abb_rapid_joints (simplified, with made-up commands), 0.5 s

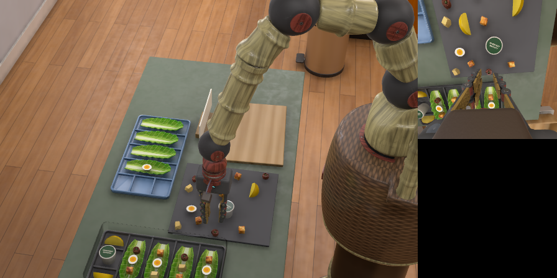R joints -32 25 42 93 -2 19 114, 455 263 950, 1 -1 -100, -99 -16 -1, 30. Torso joints 422. Base. Camera 46 1314 2316, 27 -67 -69, -93 -37 -1
MoveAbsJ [-31.9,25.2,41.9,93.4,-1.6,19.2,114.2], v10, fine, tool0;
g_MoveTo 29.6;
Set_torso [422.2];
Set_base [0.0,0.0,0.0];

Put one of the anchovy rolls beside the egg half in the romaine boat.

MoveAbsJ [-32.5,26.1,42.4,93.2,-0.2,18.3,113.5], v30, fine, tool0;
Set_base [-0.1,0.0,0.0];
